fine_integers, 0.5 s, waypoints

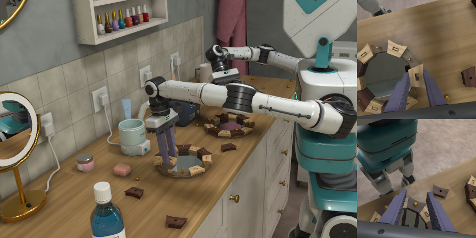R 371 -130 134, -42 49 -76, 76 64 0, 47. L 579 219 75, -13 5 -99, 36 93 0, 32. Base. Camera 276 1338 715, 21 -90 -39, -98 -21 -5
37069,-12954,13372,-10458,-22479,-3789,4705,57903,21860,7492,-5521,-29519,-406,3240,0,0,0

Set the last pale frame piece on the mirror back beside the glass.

37102,-12935,13400,-10445,-22557,-3788,4705,58096,21528,5395,-5337,-29582,-382,2458,-1,-2,0
